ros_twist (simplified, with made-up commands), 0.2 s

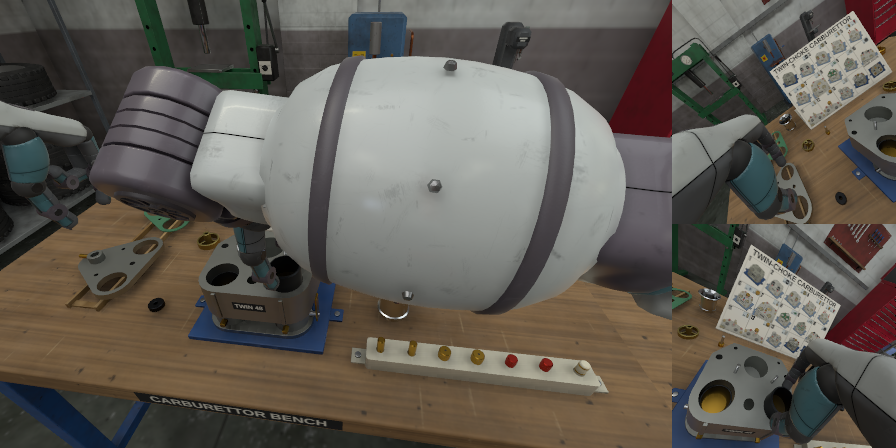R 694 -17 979, 3 -1 -100, 96 -28 3, 24, tips 22 27 153, 22 88 154, 9 56 78. L 703 281 1045, 1 0 -100, -100 2 -1, 23, tips 21 -28 153, 23 -88 154, 9 -54 93. Camera 385 -147 1284, 80 14 -59, 16 -99 -1

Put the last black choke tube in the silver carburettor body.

right_twist: {linear: {x: 0.001, y: 0.000, z: -0.037}, angular: {x: 0.01, y: -0.06, z: 0.00}}
right_gripper: {position: 0.011}
right_thumb: {thumb_x: -0.015, thumb_y: -0.111, thumb_z: 0.025}
right_index: {index_x: -0.017, index_y: 0.106, index_z: 0.026}
right_middle: {middle_x: 0.000, middle_y: 0.000, middle_z: 0.000}
left_twist: {linear: {x: 0.000, y: 0.000, z: 0.000}, angular: {x: 0.00, y: 0.00, z: 0.00}}
left_gripper: {position: 0.023}
left_thumb: {thumb_x: 0.000, thumb_y: 0.000, thumb_z: 0.000}
left_index: {index_x: 0.000, index_y: 0.000, index_z: 0.000}
left_middle: {middle_x: 0.000, middle_y: 0.000, middle_z: 0.000}
